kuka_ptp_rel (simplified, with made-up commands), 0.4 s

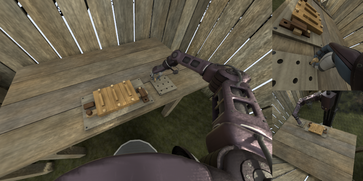R joints 79 42 -92 65 121 -60 -69, 563 -178 50, 0 0 -100, 18 98 0, 12, tips 13 28 104, 20 54 105, 5 52 105, -8 34 53, -18 33 48. Torso joints 646. Base. Camera 124 -8 536, 58 -4 -82, -7 -100 0

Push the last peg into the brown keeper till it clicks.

PTP_REL {A1 7.47, A2 3.19, A3 -0.74, A4 9.73, A5 1.16, A6 -5.69, A7 2.89}
GRIP(0.0)
SET_ring({ring_x 0.0, ring_y 1.0, ring_z -1.4})
SET_torso({t1 -1.1})
